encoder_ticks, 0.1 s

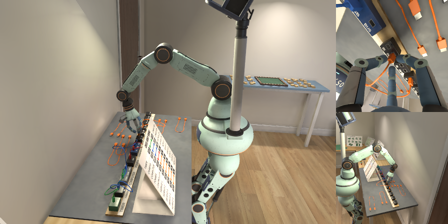R joints 1 52 87 0 55 62, 475 -9 81, -33 1 -94, 43 -89 -16, 24, tips 0 -20 146, 18 10 147, -17 10 146. Torso joints 313. Base. Camera 201 1372 843, 6 -91 -41, -100 -8 4
2061,2637,3040,2052,2678,2748,24,0,-20,146,18,10,147,-17,10,146,313,0,0,2048

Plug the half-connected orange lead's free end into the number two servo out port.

2060,2543,3216,2052,2437,2725,25,0,-21,146,17,10,146,-17,10,146,313,0,0,2048
